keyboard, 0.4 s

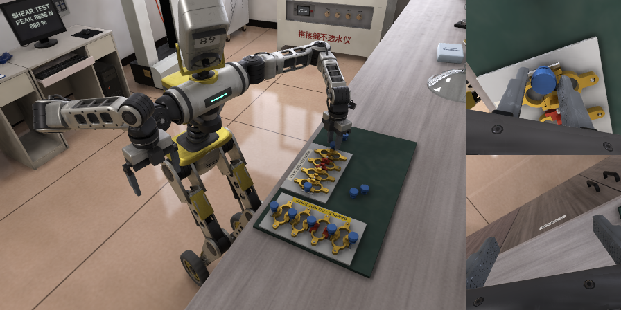R -244 584 642, 0 100 0, 75 0 67, 110. L 326 820 1046, 0 100 0, 42 0 -91, 35. Base. Camera 881, -5 63 78, 100 8 0

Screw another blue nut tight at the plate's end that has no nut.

L> q3
